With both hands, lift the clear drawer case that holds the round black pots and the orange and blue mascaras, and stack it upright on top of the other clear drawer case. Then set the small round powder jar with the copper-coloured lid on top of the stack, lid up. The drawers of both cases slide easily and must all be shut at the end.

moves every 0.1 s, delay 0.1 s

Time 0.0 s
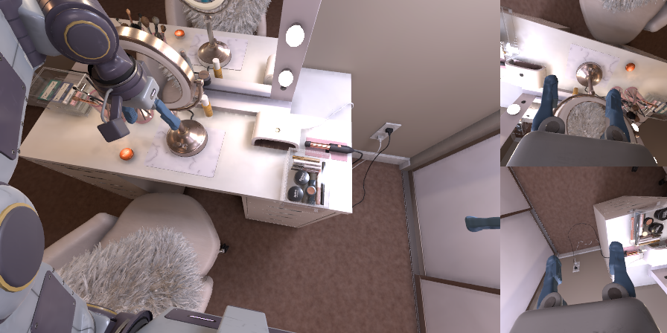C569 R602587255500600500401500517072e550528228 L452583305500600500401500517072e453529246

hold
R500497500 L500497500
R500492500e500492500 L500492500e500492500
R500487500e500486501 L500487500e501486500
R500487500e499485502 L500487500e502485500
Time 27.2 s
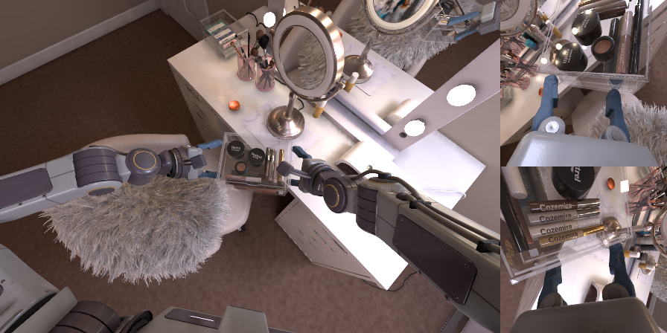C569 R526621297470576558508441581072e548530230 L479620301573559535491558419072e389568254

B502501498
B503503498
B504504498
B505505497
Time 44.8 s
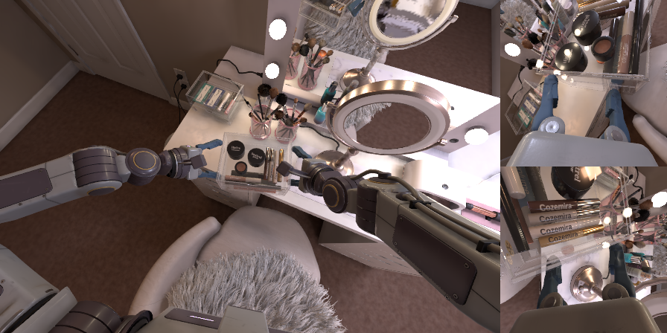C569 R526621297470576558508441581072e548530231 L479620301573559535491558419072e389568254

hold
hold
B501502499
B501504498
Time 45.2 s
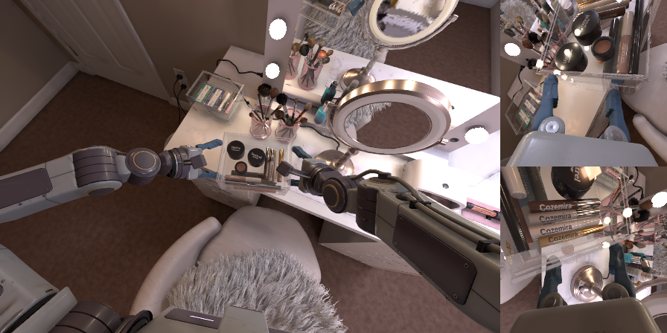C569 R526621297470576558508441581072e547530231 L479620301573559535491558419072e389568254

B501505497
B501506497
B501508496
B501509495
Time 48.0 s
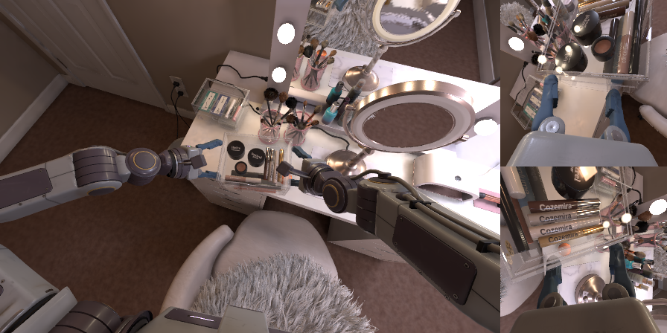C569 R526621297470576558508441581072e547530231 L479620301573559535491558419072e389568254

B501510494
B501509495
B501508496
B501507497
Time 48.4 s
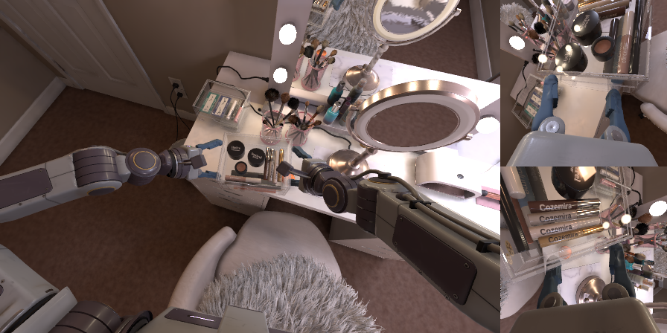C569 R526621297470576558508441581072e548529231 L479620301573559535491558419072e389568254

B501505497
B501504497
hold
B500501500
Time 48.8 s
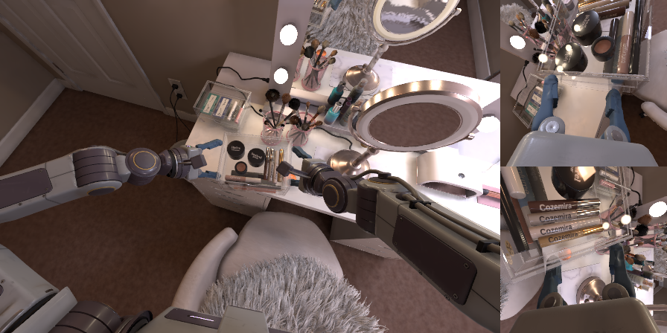C569 R526621297470576558508441581072e548530231 L479620301573559535491558419072e389568254

B500501500
B500502499
B500504498
B501506497
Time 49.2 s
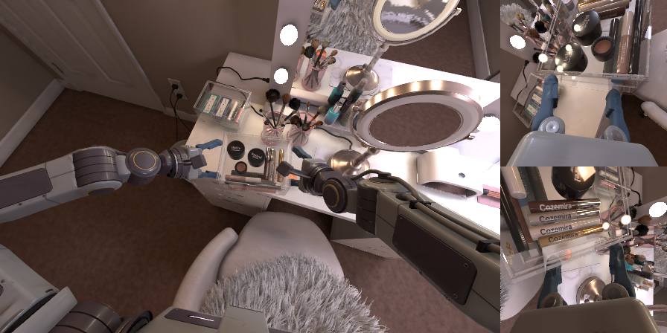C569 R526621297470576558508441581072e548530231 L479620301573559535491558419072e389568254

B501507496
B501508496
B501508495
B502509495
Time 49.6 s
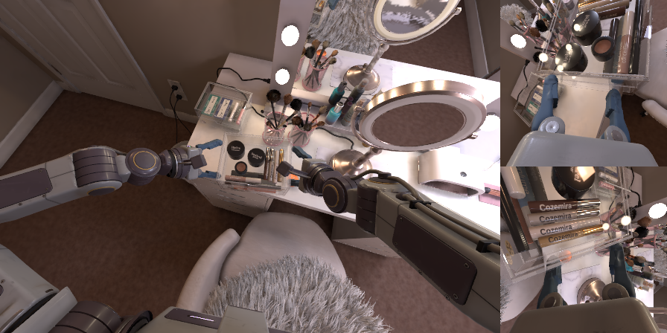C569 R526621297470576558508441581072e548530231 L479620301573559535491558419072e389568254

B502510495
B501510495
B501510494
B501510494
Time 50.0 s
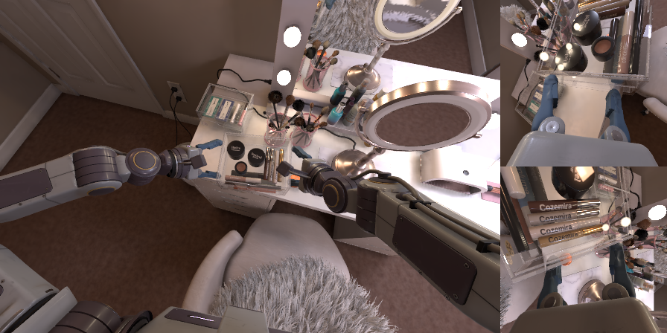C569 R526621297470576558508441581072e548530231 L479620301573559535491558419072e389568253

B502510495
B501509496
B501507496
B501506496
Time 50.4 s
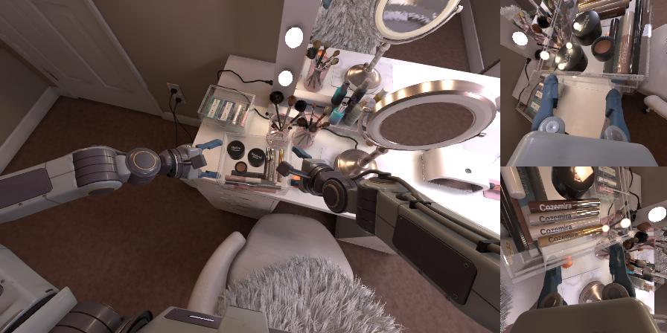C569 R526621297470576558508441581072e548530230 L479620301573559535491558419072e389568254

B501505497
hold
B500501499
B500501499
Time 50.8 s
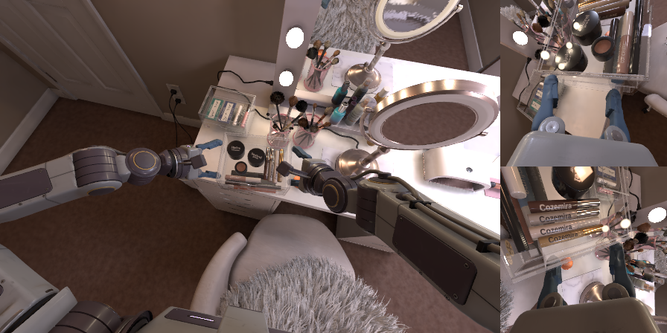C569 R526621297470576558508441581072e548530231 L479620301573559535491558419072e389568254

B500502499
B501503499
B501505498
B501506497
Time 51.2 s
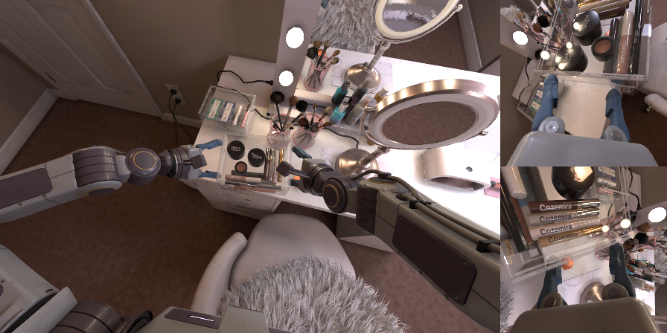C569 R526621297470576558508441581072e548530231 L479620301573559535491558419072e389568254

B501507496
B501508495
B501509495
B501510495
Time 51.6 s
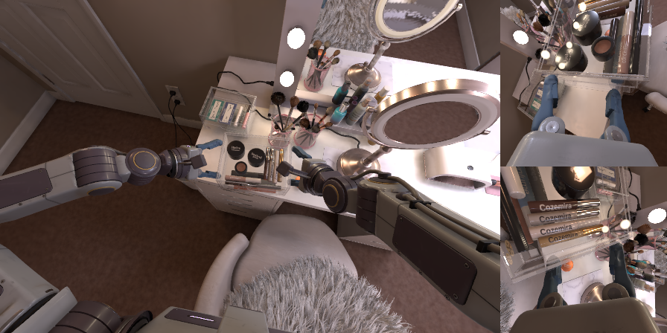C569 R526621297470576558508441581072e548530231 L479620301573559535491558419072e389568253

B501510495
B502510494
B502510494
B501510495
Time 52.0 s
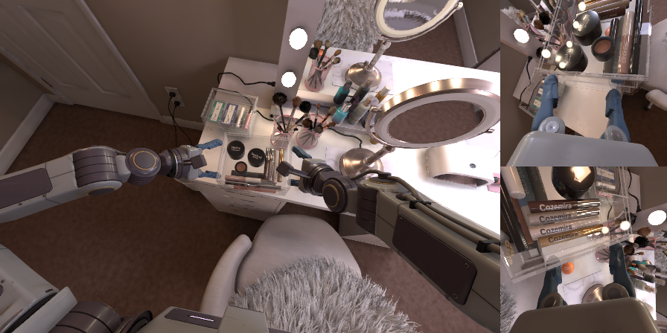C569 R526621297470576558508441581072e547530231 L479620301573559535491558419072e388568254

B501509495
B501508496
B501507496
B501506497
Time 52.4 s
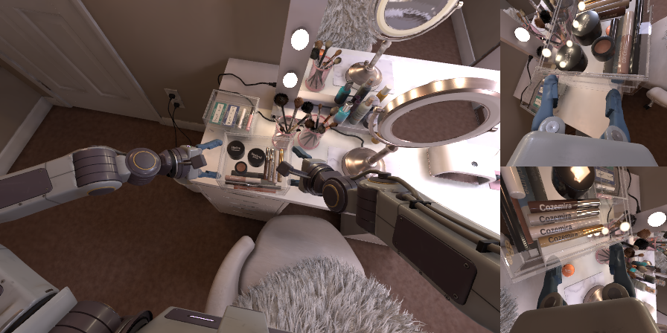C569 R526621297470576558508441581072e548530230 L479620301573559535491558419072e389568254

B501505497
hold
B500501499
B500501500
